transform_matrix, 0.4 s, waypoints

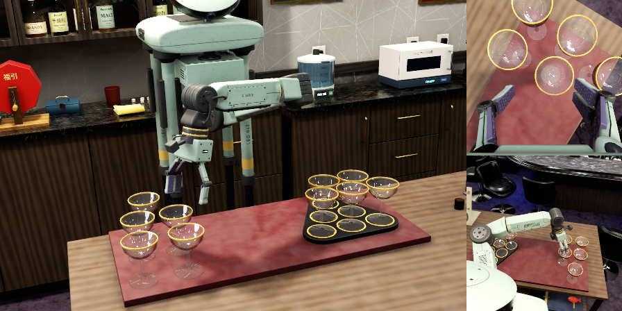R 716 -226 170, 12 -22 -97, -88 -48 0, 101. Base. Camera 1957 -476 714, -90 27 -33, 30 95 -5
matrix: 0.466 -0.876 0.124 0.716 -0.847 -0.482 -0.223 -0.226 0.255 -0.001 -0.967 0.170; gripper: 0.101
base: 0.000 0.000 0.000

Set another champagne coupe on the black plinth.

matrix: 0.462 -0.878 0.125 0.709 -0.848 -0.479 -0.227 -0.260 0.259 -0.001 -0.966 0.168
